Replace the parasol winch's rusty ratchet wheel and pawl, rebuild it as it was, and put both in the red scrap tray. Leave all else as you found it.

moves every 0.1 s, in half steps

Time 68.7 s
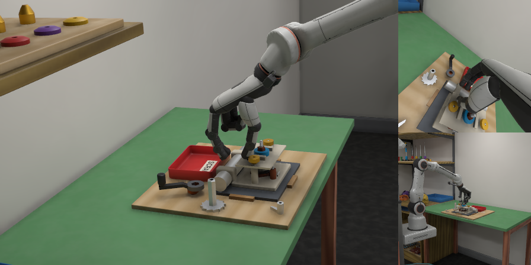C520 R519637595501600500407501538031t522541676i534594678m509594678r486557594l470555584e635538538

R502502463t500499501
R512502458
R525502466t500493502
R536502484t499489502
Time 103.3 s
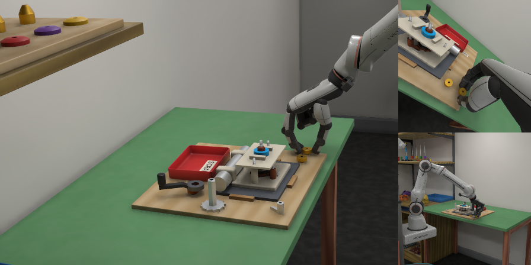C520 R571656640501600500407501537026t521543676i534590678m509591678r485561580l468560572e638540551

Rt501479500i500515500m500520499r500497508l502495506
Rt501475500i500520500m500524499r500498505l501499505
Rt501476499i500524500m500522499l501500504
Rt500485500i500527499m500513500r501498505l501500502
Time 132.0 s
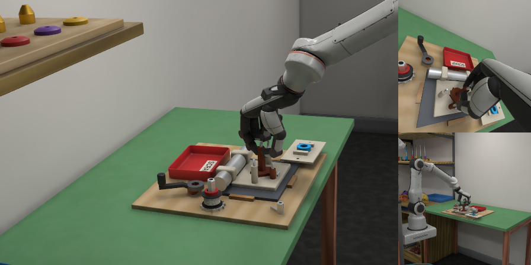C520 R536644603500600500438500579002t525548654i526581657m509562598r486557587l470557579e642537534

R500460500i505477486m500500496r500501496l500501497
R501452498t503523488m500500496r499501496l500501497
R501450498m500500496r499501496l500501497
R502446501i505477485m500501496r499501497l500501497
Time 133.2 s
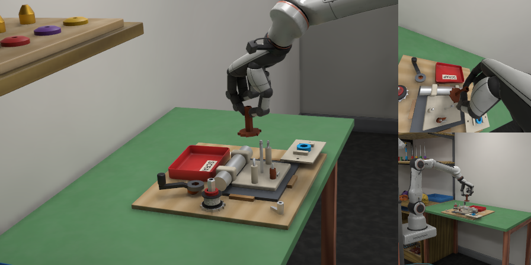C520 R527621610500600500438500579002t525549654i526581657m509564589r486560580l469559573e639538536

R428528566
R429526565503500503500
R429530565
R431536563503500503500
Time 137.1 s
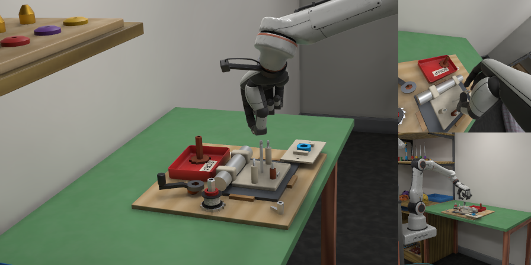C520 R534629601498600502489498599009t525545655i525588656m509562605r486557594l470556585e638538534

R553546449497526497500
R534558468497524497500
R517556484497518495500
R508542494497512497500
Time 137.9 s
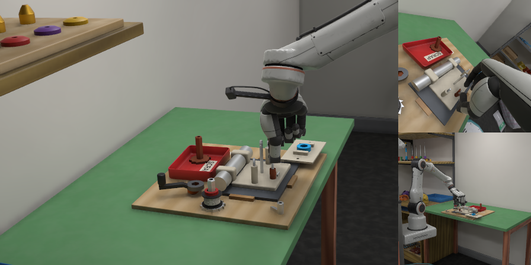C520 R542643593500600500509500600009t525545655i525588656m509561605r486557594l470556585e636538534

hold
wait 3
R502516501
R500532500
R500542500
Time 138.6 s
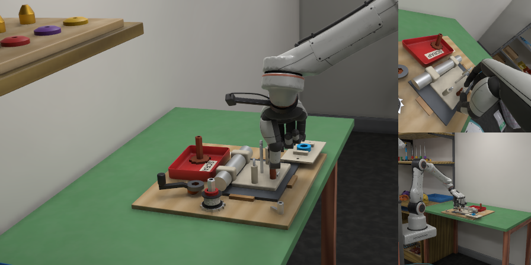C520 R542646593500600500509500600009t525545655i525588656m509561605r486557594l470556585e634538535

R502540501
R504530501
R502518501
hold
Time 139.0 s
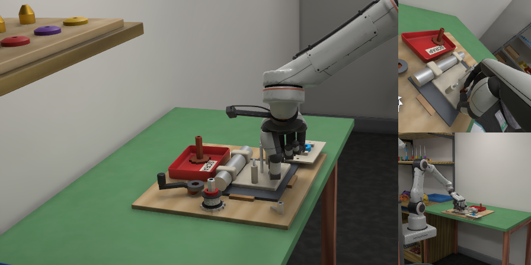C520 R542654593500600500509500600009t525545655i525588656m509561605r486557594l470556585e631539536

hold
hold
Rt500505500i501495500
hold
Ri501495500
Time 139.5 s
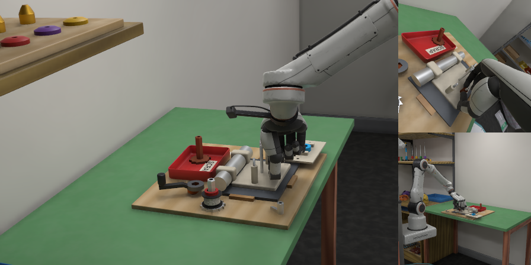C520 R542654593500600500509500600003t525549655i526585656m509561605r486557594l470556585e631539536

Rt500498500i500495500
Ri500495500
Rt500499500i499500500
Rt501509497i501494496m500500498r500500497l500500498
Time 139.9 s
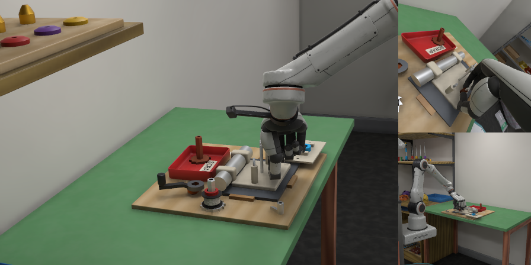C520 R542654593500600500509500600003t524547655i526581657m509561605r486557594l470556585e631539536

Rt502517492i503486491m500500495r500500496l500500496
Rt502521489i504481488r500500496l501500496
Rt502519490i504482489m500500495r500500496l501501496
R502492501t502520490i503481489m500500496r500500496l501501496
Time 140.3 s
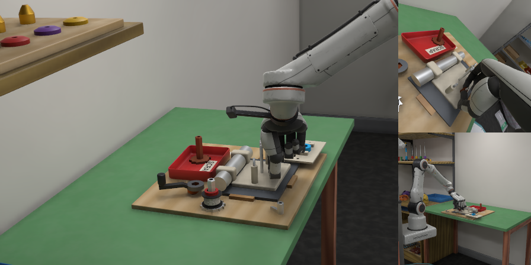C520 R542654593500600500509500600000t525551653i526580655m509562599r486557589l470556580e631539536

R502480501i504481489m500500496r500500496
R500470500t502520491m500500496r500501496l500501497
R500466500m500500496r500501496l500501497
R502464501m500500496r499501496l500501497
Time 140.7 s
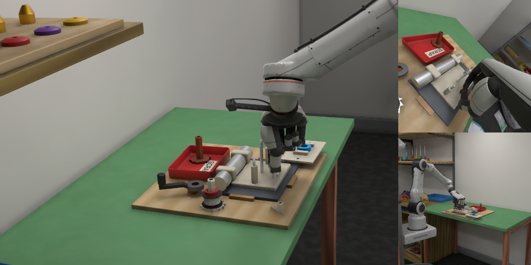C520 R542649593500600500509500600000t524551654i526580656m509562594r486558584l470558576e634538535

R502460501i504480488m500501496r499501497l500501497
R497446503501502498500
R489422509502508499500t504519490m500502498r500502498l500501498
R470428525502512501500
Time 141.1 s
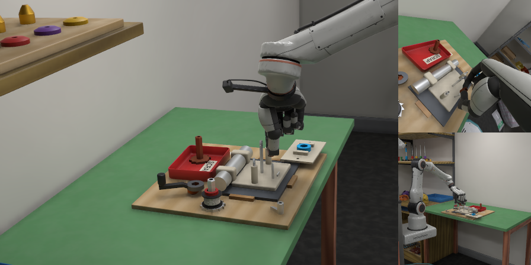C520 R542639593500600500510500599000t524552654i527580656m509563590r486559581l469559573e636538534

R443460544500512500500
R425500557501514498500r499502499
R419528562502514499500
R422544560504514501500
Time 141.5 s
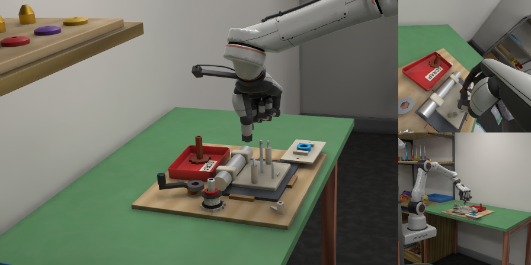C520 R526634605501600501521498598000t524551654i527580656m509564589r485561579l469559572e618542540

R426550560504514501500
R427554558504514501500
R429558556503514503500
R440560549503512503500
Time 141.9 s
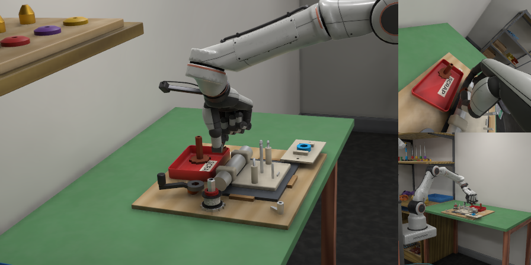C520 R510645618502600503532497595000t525551654i527580656m509564589r485561579l469559572e597555549

R456560535503510503500
R473552521503508503500
R491536510
R499520502
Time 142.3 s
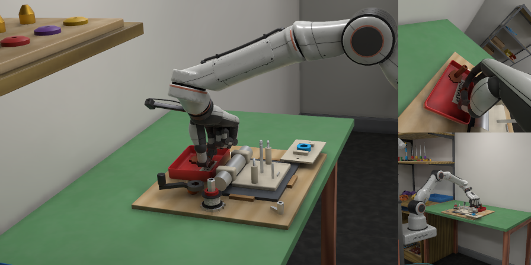C520 R503656623502600504538496593000t525551654i527580656m509564589r485561579l469559572e587564553

R502510499
hold
hold
Rt503515493i502485492
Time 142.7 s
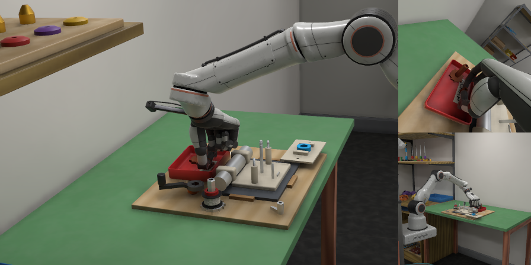C520 R503657623501600504538496593000t525551654i527580656m509564589r485561579l469559572e587563553

Rt501505498i500494498
Rt500499500i499500500
Rt499499500i499501500
Rt499498500i500502500
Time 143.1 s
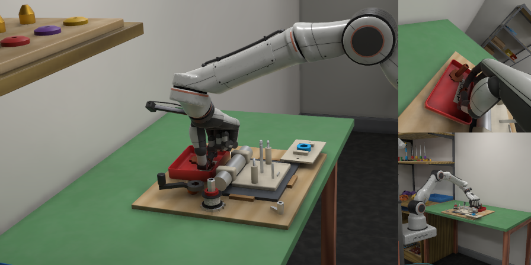C520 R503657623501600504537496593002t525550654i527581657m509564589r485561579l469559572e587563553

R502502501t500498500i500502500
Rt500495500i500506500m500499502r500499502l500499502
Ri499506500m500499508r500500505
Rt500498500m500497510r500499506l501497507
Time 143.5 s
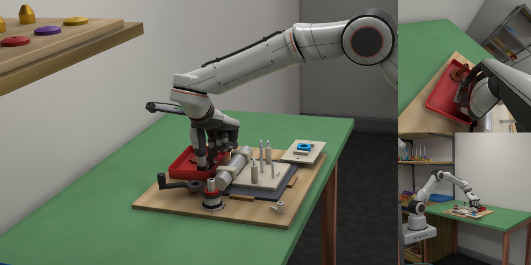C520 R503658623501600504537496593009t524545654i527587657m509563593r485560582l468559574e587564553

Ri498501500m499499510r501495506l501498504
R502494499m499500507r500496506l501498507
R502476499m500501505r500501505l501499506
R506456495500496500500r500501505l501499505
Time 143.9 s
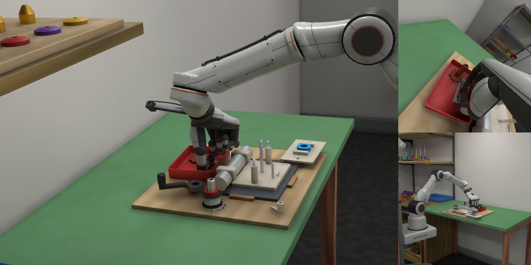C520 R503656623501600504537496593009t524545654i525589657m509562603r486557590l469556582e588563553

R519446472500478500500r500500503
R535448444498460499500t500500501m500500501r500499502l501500501
R550460423498452499500
R556476416498450499500r500500501
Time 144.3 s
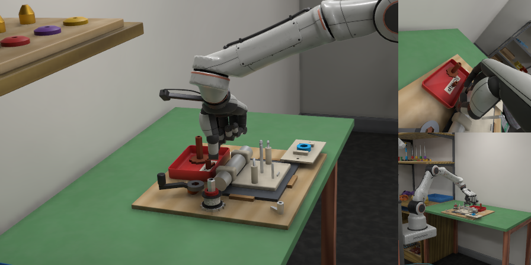C520 R508647615500600504517496598009t524545655i525589657m509562605r486557593l470555584e603550546

R555486412498450501500
R556490410498450501500
R558492411496450499500
R558492411496450499500
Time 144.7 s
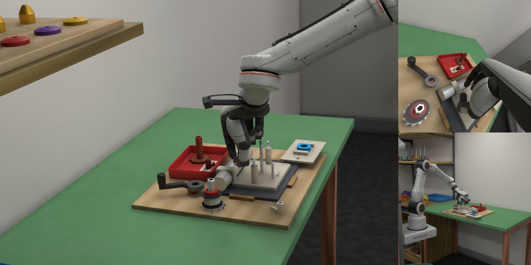C520 R521644592499600503474497596009t524545655i525589657m509562605r486557594l470555584e627540536

R558490409496450499500
R558492411497450497500
R555494412497450497500
R553498411494450498500
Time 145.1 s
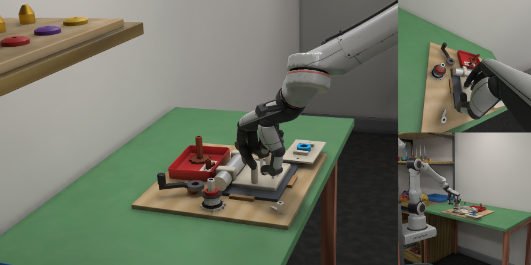C520 R534643572499600503439497579009t524545655i525589657m509562605r486557594l470555584e651537531

R548506422494456498500
R539514438496462499500
R524520459496472499500
R511520483497484497500
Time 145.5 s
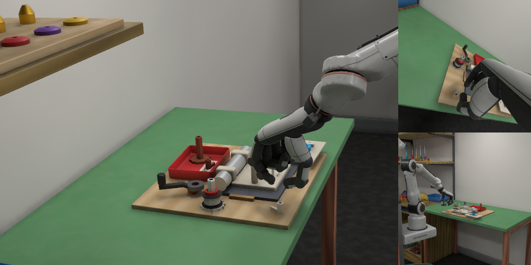C520 R542646558499600502419498558009t524545655i525589657m509562605r486557594l470555584e665539529

R504514495497492497500
hold
hold
hold
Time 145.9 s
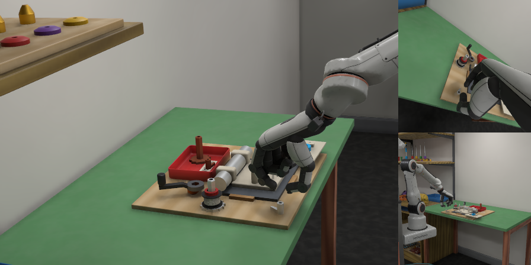C520 R543648557500600501417500555009t524545655i525589657m509562605r486557594l470555584e665539529

hold
hold
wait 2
R496516501
R494534500
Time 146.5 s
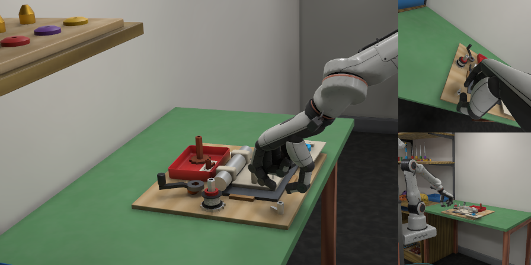C520 R542648557500600500417500556009t524545655i525589657m509562605r486557594l470555584e664539529

R496544501
R500540500
R502532501
R502520501
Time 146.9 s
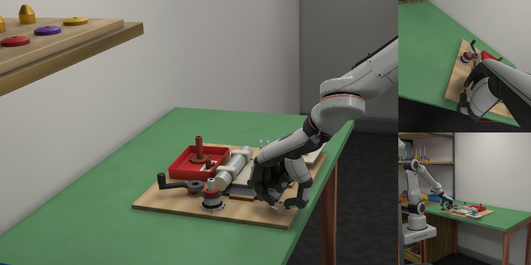C520 R542657557501600500417501556009t524545655i525589657m509562605r486557594l470555584e657538530

hold
hold
hold
hold
Rt500503500i500497500
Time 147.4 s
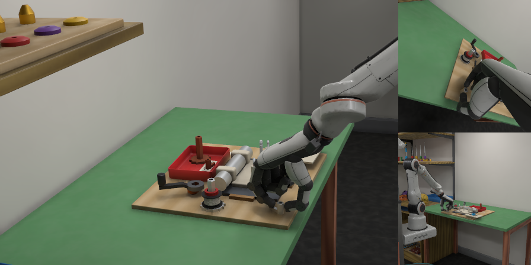C520 R542659557500600500417500556009t524545655i525589657m509562605r486557594l470555584e657538530

Rt500505500i501495500
Ri501495500
Rt500503500i501495500
Rt500503500i500495500
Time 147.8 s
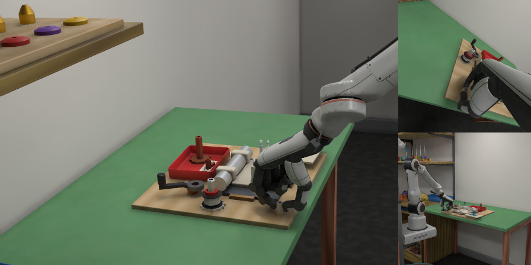C520 R542659557500600500417500556002t524549655i526584657m509562605r486557594l470555584e657538530

Rt500499500i500499500
Rt500501498i500498498m500500499r500500499
Rt501504497i501495497m500500496r500500496l500501497
Rt501507496i501493496m500500495l501500496
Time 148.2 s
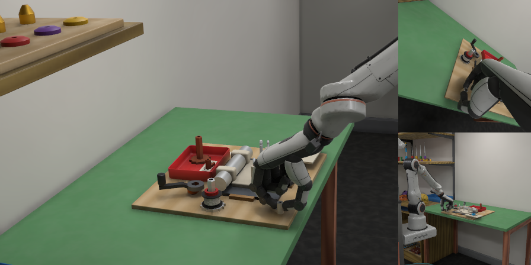C520 R542659557500600500417500556000t524550654i526581656m509562603r486557592l470556583e657538530

R499488502500506500500i501494497m500500495r500500496l501501496
R501472504499512502500t501507498i501494498m500500495r500500496l501501496
R500448513499526502500m500500496r500500496
R503432526500542500500m500500496r500501496l500501497
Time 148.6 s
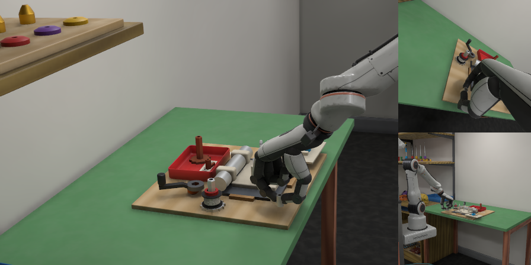C520 R542655558499600500421500561000t525551654i526581656m509562597r486557587l470557579e660538530

R502430544502550501500i501493497m500500496r500501496l500501497
R500438563502554501500m500500496r499501496l500501497
R500450577502556499500m500500496r499501496l500501497
R502462584502556499500
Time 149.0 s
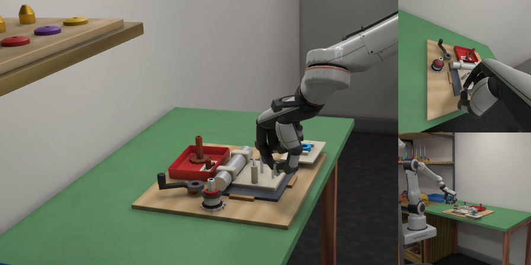C520 R542640569498600500450499586000t525551654i526581657m509562592r486558582l470558575e658538530

R503472588504556499500m500502498r500502498l500501498
R502486586504554499500
R501510573504550499500
R502530557505544497500i501493496m500501499r499502499
